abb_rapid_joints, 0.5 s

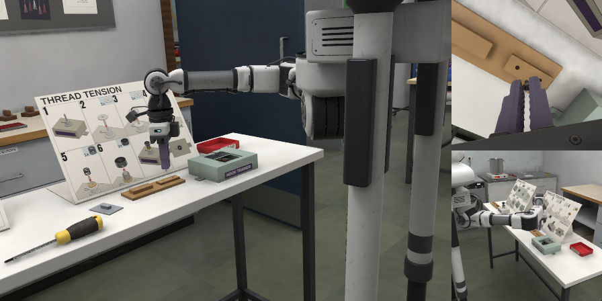R joints 54 92 -87 103 -88 93 11, 746 -24 911, 1 -1 -100, 61 -79 1, 8. Torso joints 618. Camera -114 725 1259, 63 -73 -28, -77 -63 -7
MoveAbsJ [53.9,92.1,-86.5,102.6,-88.0,92.7,11.1], vmax, fine, tool0;
g_MoveTo 7.7;
Set_torso [618.4];

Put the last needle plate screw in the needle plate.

MoveAbsJ [60.1,91.4,-83.5,103.3,-87.6,95.7,-48.4], vmax, fine, tool0;
g_MoveTo 0.2;
Set_torso [623.0];
